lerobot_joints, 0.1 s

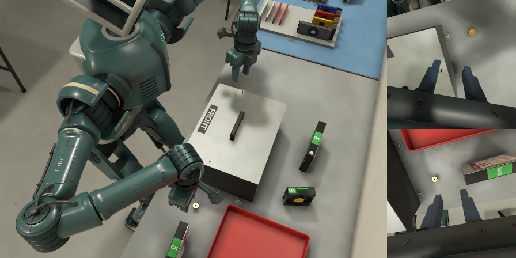R joints 118 72 -109 127 -79 91 -127, 347 -289 169, 0 1 -100, 0 -100 -1, 32. L joints 117 54 -104 130 -73 86 47, 332 189 184, 0 0 -100, 45 89 0, 40. Torso joints 367. Base. Camera 514 -627 1017, -23 54 -81, 92 39 -1
{"right_j1.pos": 117.5, "right_j2.pos": 72.4, "right_j3.pos": -109.0, "right_j4.pos": 126.9, "right_j5.pos": -78.8, "right_j6.pos": 90.8, "right_j7.pos": -126.5, "right_grip.pos": 29, "left_j1.pos": 116.7, "left_j2.pos": 54.5, "left_j3.pos": -104.1, "left_j4.pos": 130.3, "left_j5.pos": -73.5, "left_j6.pos": 86.3, "left_j7.pos": 46.8, "left_grip.pos": 36, "t1.pos": 366.6, "forward.pos": 0.0, "left.pos": 0.0, "turn_left.pos": 0.0}

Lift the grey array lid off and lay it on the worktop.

{"right_j1.pos": 119.5, "right_j2.pos": 73.3, "right_j3.pos": -106.9, "right_j4.pos": 125.3, "right_j5.pos": -76.2, "right_j6.pos": 94.7, "right_j7.pos": -128.4, "right_grip.pos": 29, "left_j1.pos": 114.1, "left_j2.pos": 42.5, "left_j3.pos": -99.9, "left_j4.pos": 123.6, "left_j5.pos": -71.9, "left_j6.pos": 85.9, "left_j7.pos": 32.6, "left_grip.pos": 36, "t1.pos": 366.5, "forward.pos": 0.1, "left.pos": 0.1, "turn_left.pos": 0.0}
